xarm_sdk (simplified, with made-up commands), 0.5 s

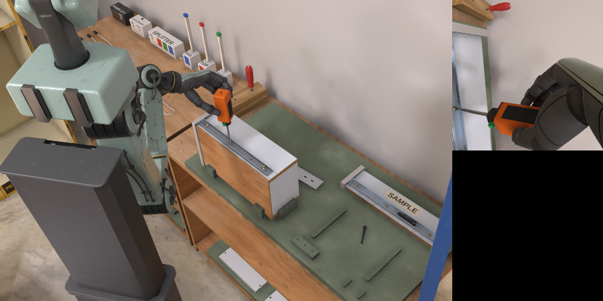R 502 -81 1166, -10 -71 -70, 99 -13 -1, 35, tips 19 28 149, 27 82 150, 6 83 150, -16 83 145. Base. Camera -665 -580 2252, 64 28 -71, 27 -95 -13
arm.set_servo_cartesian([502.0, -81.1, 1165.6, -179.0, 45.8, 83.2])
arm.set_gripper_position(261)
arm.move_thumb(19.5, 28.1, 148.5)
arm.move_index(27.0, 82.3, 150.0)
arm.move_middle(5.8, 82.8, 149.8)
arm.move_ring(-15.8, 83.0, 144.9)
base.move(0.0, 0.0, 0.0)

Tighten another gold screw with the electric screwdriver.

arm.set_servo_cartesian([501.2, -81.7, 1162.5, -178.1, 45.6, 83.7])
arm.set_gripper_position(149)
arm.move_thumb(20.7, 69.3, 133.4)
arm.move_index(26.7, 57.8, 142.0)
arm.move_middle(6.4, 69.9, 145.8)
arm.move_ring(-14.8, 79.0, 144.9)
